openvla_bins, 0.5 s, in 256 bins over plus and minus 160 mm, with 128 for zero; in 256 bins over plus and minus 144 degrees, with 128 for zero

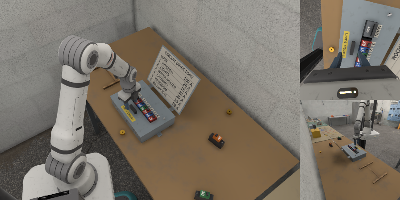R -95 19 1296, 2 61 79, 66 -61 45, 50. Base. Camera 2019, -2 -61 -79

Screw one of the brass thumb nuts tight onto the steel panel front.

97 183 113 127 101 93 115 128 128 128
